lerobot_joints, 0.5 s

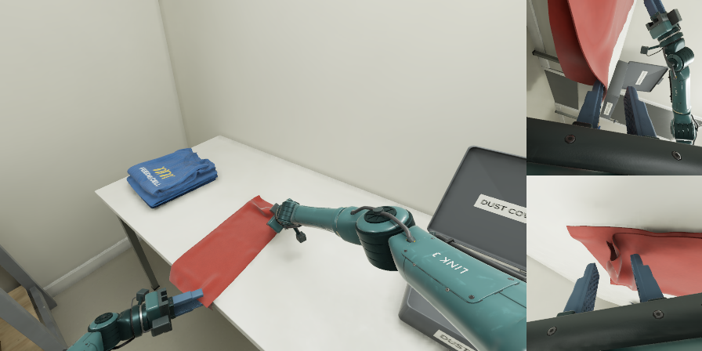R joints 66 11 -110 33 -130 25 21, 713 -195 839, 69 -4 -73, -46 76 -47, 40. L joints 23 25 -45 52 139 -59 -28, 472 86 827, 25 -96 -13, 9 -11 99, 26. Torso joints 504. Base. Head -11 34. Camera 116 -18 1450, 81 -16 -57, -20 -98 0
{"right_j1.pos": 66.4, "right_j2.pos": 11.2, "right_j3.pos": -109.7, "right_j4.pos": 32.6, "right_j5.pos": -129.7, "right_j6.pos": 24.6, "right_j7.pos": 21.2, "right_grip.pos": 36, "left_j1.pos": 23.1, "left_j2.pos": 24.8, "left_j3.pos": -44.8, "left_j4.pos": 52.3, "left_j5.pos": 139.4, "left_j6.pos": -59.0, "left_j7.pos": -27.5, "left_grip.pos": 24, "t1.pos": 503.8, "forward.pos": 0.0, "left.pos": 0.0, "turn_left.pos": 0.0, "pan.pos": -11.5, "tilt.pos": 34.5}

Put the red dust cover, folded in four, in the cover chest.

{"right_j1.pos": 73.1, "right_j2.pos": 18.9, "right_j3.pos": -113.5, "right_j4.pos": 50.9, "right_j5.pos": -136.7, "right_j6.pos": 31.4, "right_j7.pos": 33.3, "right_grip.pos": 36, "left_j1.pos": 21.3, "left_j2.pos": 28.0, "left_j3.pos": -43.1, "left_j4.pos": 53.9, "left_j5.pos": 140.0, "left_j6.pos": -61.4, "left_j7.pos": -27.6, "left_grip.pos": 24, "t1.pos": 503.3, "forward.pos": 0.1, "left.pos": 0.2, "turn_left.pos": 0.0, "pan.pos": -11.6, "tilt.pos": 34.6}
